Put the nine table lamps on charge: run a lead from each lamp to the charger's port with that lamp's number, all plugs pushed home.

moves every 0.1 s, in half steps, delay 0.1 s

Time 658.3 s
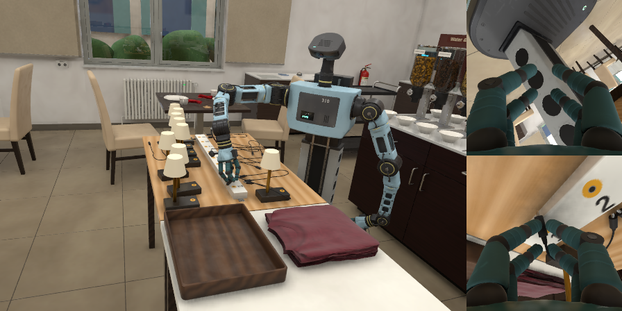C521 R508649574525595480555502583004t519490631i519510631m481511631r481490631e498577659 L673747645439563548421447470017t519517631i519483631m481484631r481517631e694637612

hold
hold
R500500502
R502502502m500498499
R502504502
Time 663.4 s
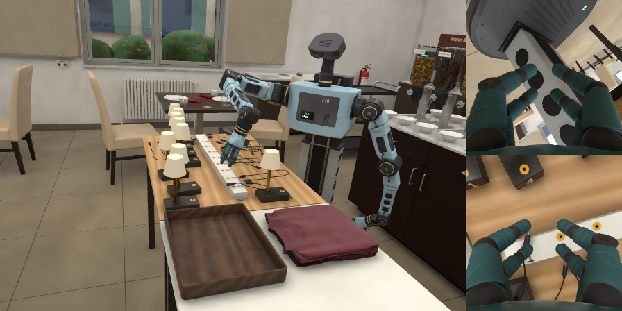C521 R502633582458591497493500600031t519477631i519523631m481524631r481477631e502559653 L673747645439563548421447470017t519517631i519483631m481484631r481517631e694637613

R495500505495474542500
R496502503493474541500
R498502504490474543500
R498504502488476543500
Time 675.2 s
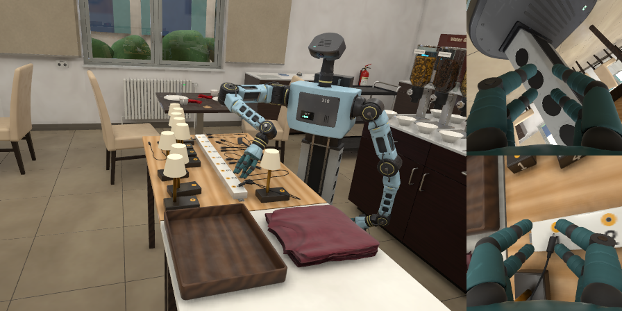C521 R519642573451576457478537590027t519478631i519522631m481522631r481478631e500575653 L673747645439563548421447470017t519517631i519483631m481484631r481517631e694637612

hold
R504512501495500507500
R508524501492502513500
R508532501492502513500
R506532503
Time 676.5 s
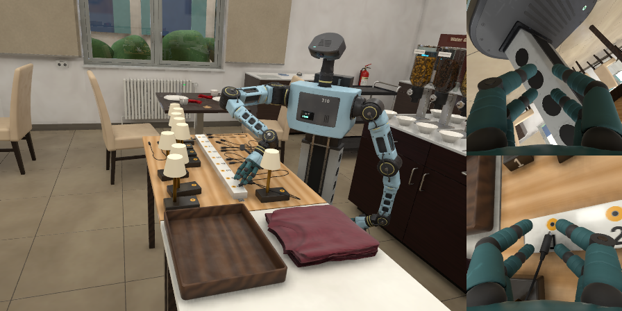C521 R519650573446571455477539589022t519481631i519519631m481520631r481480631e502580649 L673747645439563548421447470017t519517631i519483631m481484631r481517631e694637612

Rt500506500i500494500m500495500r500504500
Rt500506500i500494500m500495500r500504500
Rt500506500i500494500m500495500r500504500
Rt500506500i500494500m500495500r500504500
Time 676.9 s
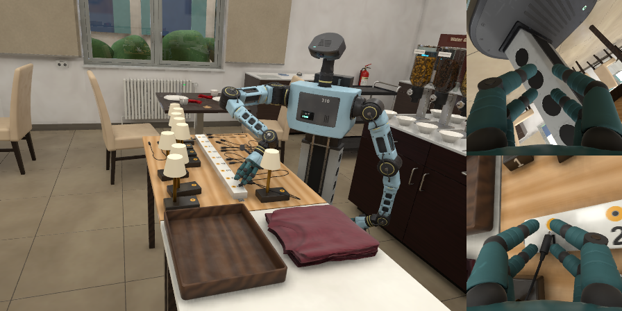C521 R519650573446571455477539589008t519489631i519513631m481514631r481484631e502580649 L673747645439563548421447470017t519517631i519483631m481484631r481517631e694637612

Rt500506500i500494500m500497500r500504500
Ri500494500m500500499r500499500
Rt500503498i500495497m500493497r500506498
R502496502t500507496i500489494m500487494r500512495
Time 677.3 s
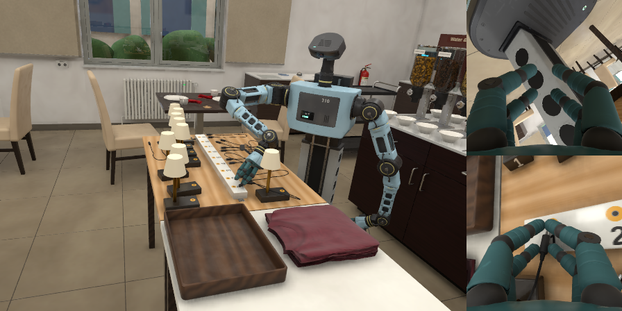C521 R519650573446571455477539589000t519494632i519507632m481513631r481485631e502580650 L673747645439563548421447470017t519517631i519483631m481484631r481517631e694637612

R502488502t500504497i500493496m500490497r500510497
R500474502t500499499i500499499m500495499r500506499
R500462502t500496500i500503500m500499500r500503500
R500454502t500496501i500504501m500499500e497472506
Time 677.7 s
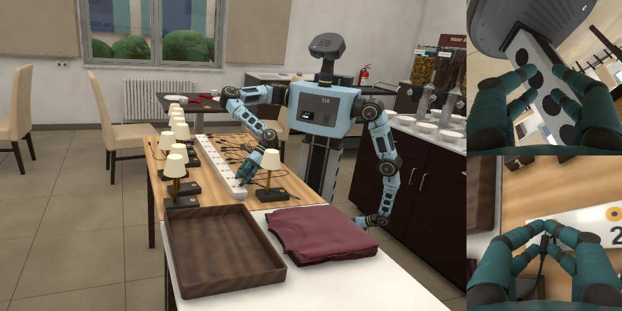C521 R519648573446571455477539589000t519493630i519507631m481511631r481487631e501578650 L673747645439563548421447470017t519517631i519483631m481484631r481517631e694637612

R500464502i500503501r500504500
R500478502m500497499r500505499
Rr500505499
R500496502m500496499r500506499
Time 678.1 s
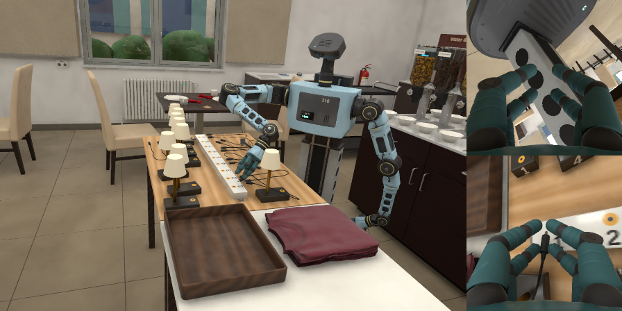C521 R520642573446571455477539589004t519490631i519510631m481513632r481487632e501575651 L673747645439563548421447470017t519517631i519483631m481484631r481517631e694637613

Rm500495499
Rr500506498
Rm500494498
Rm500493498r500506497
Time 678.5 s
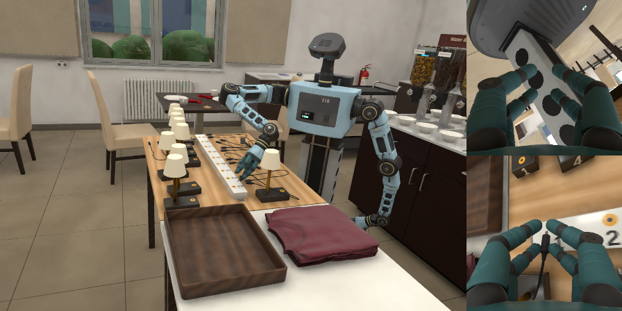C521 R519642573446571455477539589004t519490631i519510631m481513632r481488632e501575651 L673747645439563548421447470017t519517631i519483631m481484631r481517631e694637612

Rm500493497r500506497
Rm500492497
hold
Rm500492497r500507497
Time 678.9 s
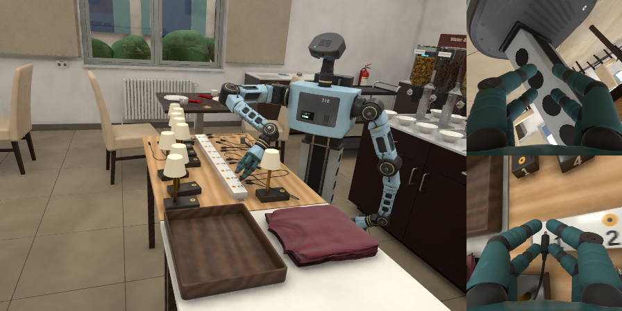C521 R519642573446571455477539589004t519490631i519510631m481512632r481488632e501575651 L673747645439563548421447470017t519517631i519483631m481484631r481517631e694637612

R498496502501502494500m500491496
R494492501502506484500
R490488501501512474500m500490496r500508497
R486486500502514466500
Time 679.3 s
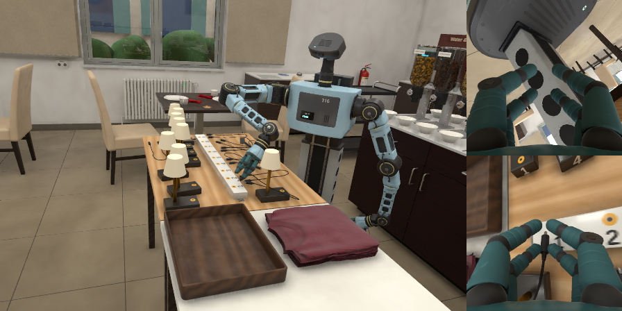C521 R519642573449574457480539590004t519490631i519510631m481512632r481488632e500575652 L673747645439563548421447470017t519517631i519483631m481484631r481517631e694637612

R484486500503516462500
R484486500503518458500m500490496r500509497
R484486500502518456500
R484488500502518454500r500510496
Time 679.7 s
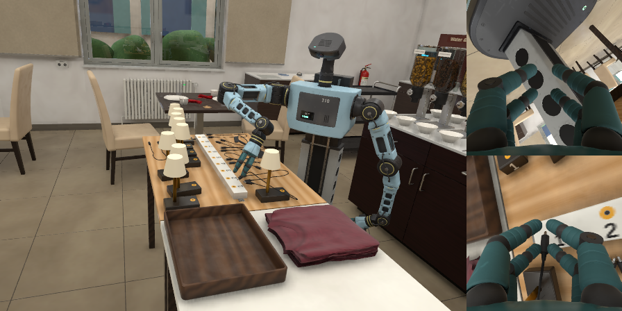C521 R517640573461584462497540592004t519490631i519510631m481512632r481488632e498574657 L673747645439563548421447470017t519517631i519483631m481484631r481517631e694637613

R484490500502518454500m500489496
R484492500502518454500
R484494500502520456500r500510496
R484498500504520456500m500489495
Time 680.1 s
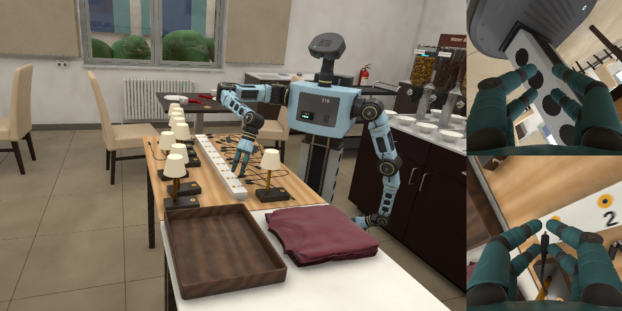C521 R515639573480592466516537591004t519490631i519510631m481511632r481488632e497575662 L673747645439563548421447470017t519517631i519483631m481484631r481517631e694637613

R484500500504520456500m500488495r500511496
R484504502502518456500
R486506500502518456500r500511495
R486510502502518454500r500512495
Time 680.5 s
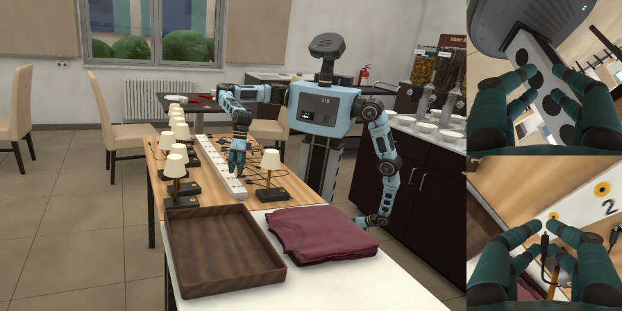C521 R513639573499595469534530589004t519490631i519510631m481511632r481488632e496578664 L673747645439563548421447470017t519517631i519483631m481484631r481517631e694637613

R488510500502518456500
R488512502502518456500m500487495
R490512501501516462500r500512495
R492512503502514466500m500487494
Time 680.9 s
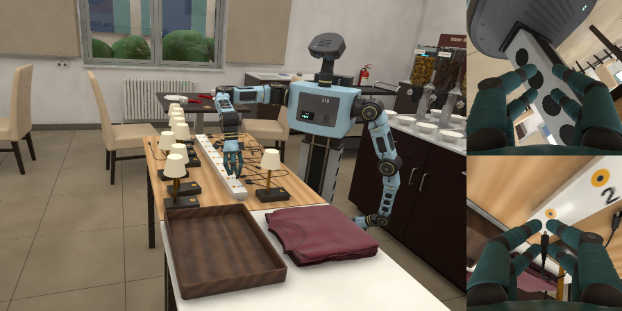C521 R511641573519593469548518586004t519490631i519510631m481511632r481489631e496581666 L673747645439563548421447470017t519517631i519483631m481484631r481517631e694637613

R494510501502512472500r500513495
R496506501501510478500
Rm500487494r500513494
R498502502m500486494
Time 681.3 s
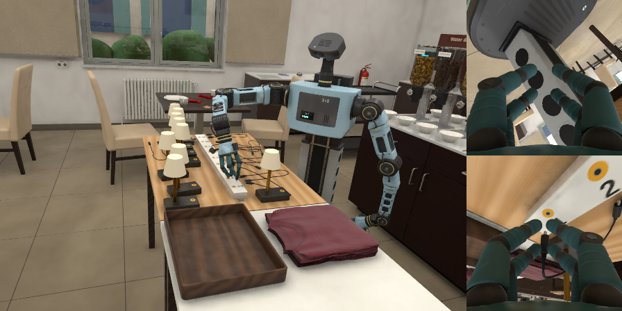C521 R510643573531590468556510582004t519490631i519510631m481511631r481489632e496583666 L673747645439563548421447470017t519517631i519483631m481484631r481517631e694637613

R500500502501502496500r500514494
hold
Rr500514494
Rm500486493
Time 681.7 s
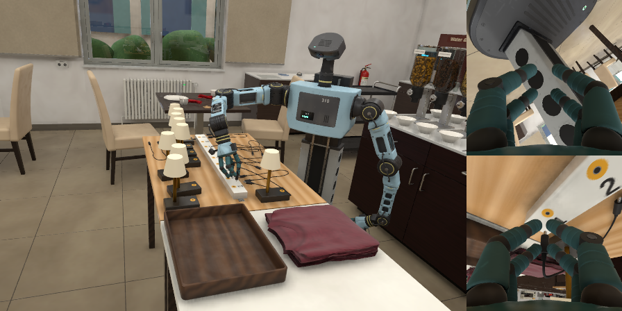C521 R510643573533589468557508582004t519490631i519510631m481511631r481489631e496584666 L673747645439563548421447470017t519517631i519483631m481484631r481517631e694637613

hold
Rm500485493r500515494
hold
R502498502r500515493
hold
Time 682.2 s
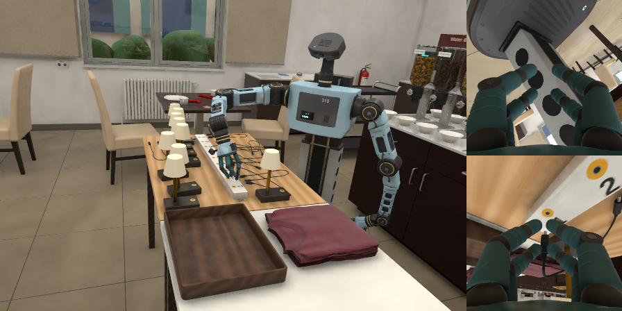C521 R510643573533589468557508582004t519490631i519510631m481511631r481489631e496584666 L673747645439563548421447470017t519517631i519483631m481484631r481517631e694637613

hold
Rm500484493r500516493
hold
hold
hold
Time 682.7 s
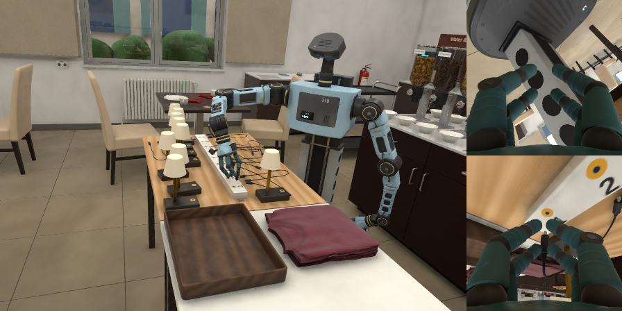C521 R510643573533589468557508582004t519490631i519510631m481511631r481489631e496584666 L673747645439563548421447470017t519517631i519483631m481484631r481517631e694637613

hold
hold
Rm500483493
R500502502m500483492r500517492
R493518507502500498500e501500496
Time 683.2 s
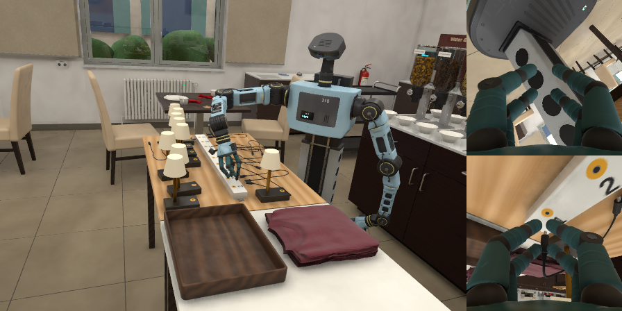C521 R510643573533589468557508582004t519490631i519510631m481511631r481489631e496584666 L673747645439563548421447470017t519517631i519483631m481484631r481517631e694637613

R486536512504500497500
R486538512m500482492
R491532509
R495520505502500500500
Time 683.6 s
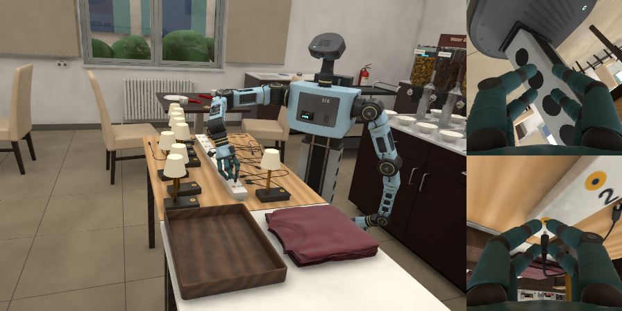C521 R508648574534589470557506582004t519490631i519510631m481511631r481489631e496585666 L673747645439563548421447470017t519517631i519483631m481484631r481517631e694637612

R500514502m500482491
R502512502r500518492
R502512502
hold
